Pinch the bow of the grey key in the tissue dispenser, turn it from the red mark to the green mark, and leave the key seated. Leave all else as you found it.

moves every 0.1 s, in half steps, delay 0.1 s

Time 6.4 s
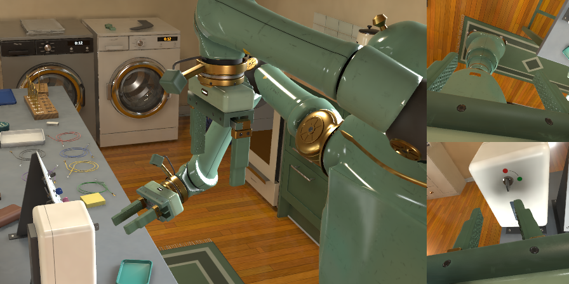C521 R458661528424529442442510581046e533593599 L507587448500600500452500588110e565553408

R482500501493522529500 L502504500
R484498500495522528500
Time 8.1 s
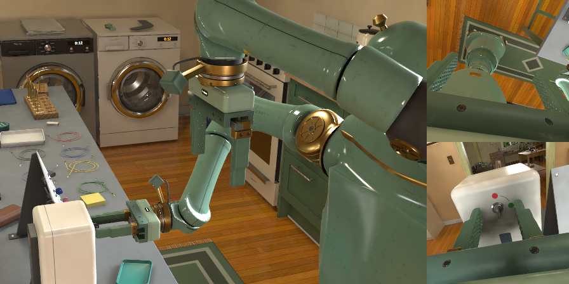C521 R445660526408500462462501592046e521613594 L507587448500600500452500588110e565553408

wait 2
R500504500
hold
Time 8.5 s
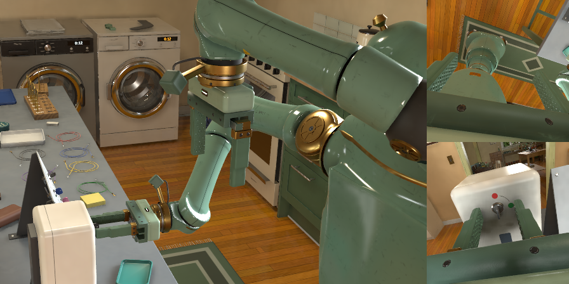C521 R445660526408500462462501592046e521613594 L507587448500600500452500588110e565553408

hold
hold
R502502500500500500460
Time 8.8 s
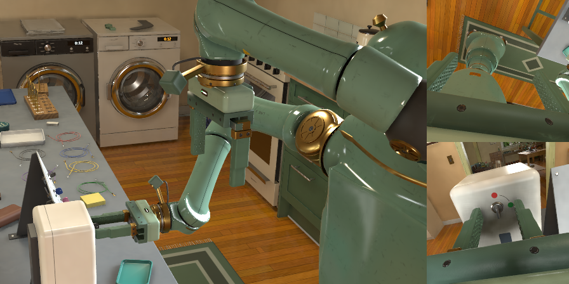C521 R445660526408500462462501592046e521613593 L507587448500600500452500588110e565553408

R502502500500500500460
R502502501500500500463
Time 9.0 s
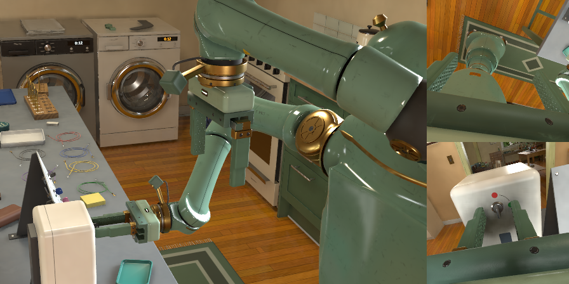C521 R445660525408500462462501592022e521613593 L507587448500600500452500588110e565553408

hold
R500502500491500498500
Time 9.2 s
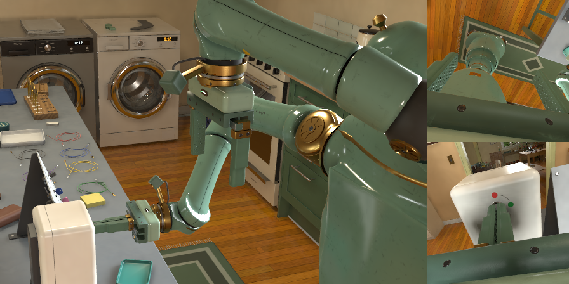C521 R445660526408500462462501592001e521613593 L507587448500600500452500588110e565553408

R500502500477500491500
R500502500454500481500
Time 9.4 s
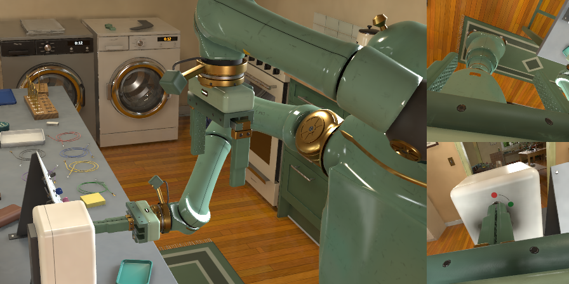C521 R445660526408499462462506592001e521613593 L507587448500600500452500588110e565553408

R500502500428500469500
R500502500413500464500
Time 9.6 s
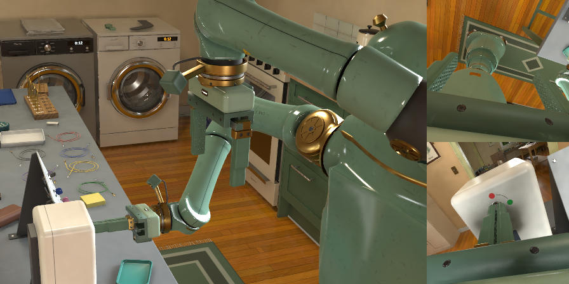C521 R445660525407500462464529588001e521614593 L507587448500600500452500588110e565553408

R500502500406498462500
R498502500403498460500
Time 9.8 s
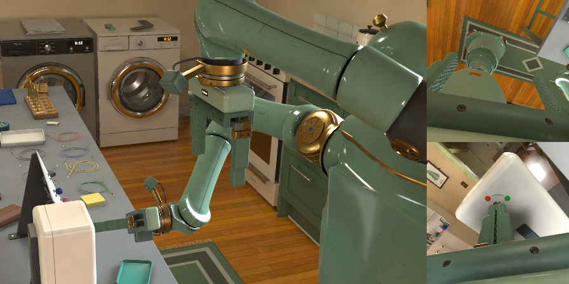C521 R445660525407500462468554578001e521614593 L507587448500600500452500588110e565553408

R499502502403500460500
R499502502410500463500
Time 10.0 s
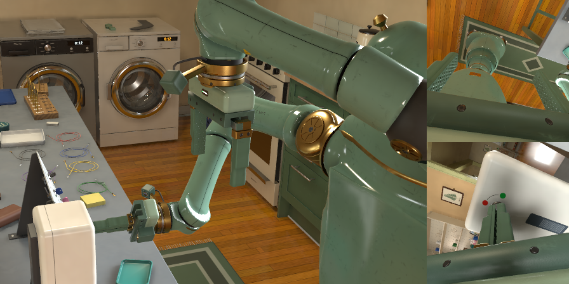C521 R445660525408500462482588544001e521613593 L507587448500600500452500588110e565553408

R499502502422500468500
R499502502445500479500
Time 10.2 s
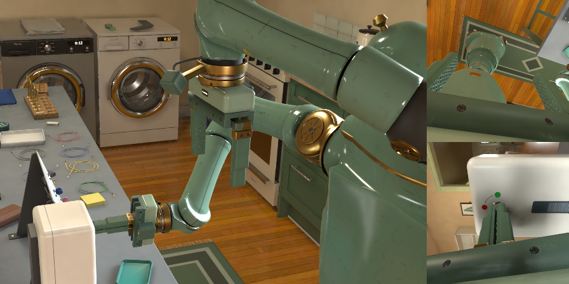C521 R445660525408500462495599512001e521613593 L507587448500600501452500588110e565553408

R499504502477500489500
hold
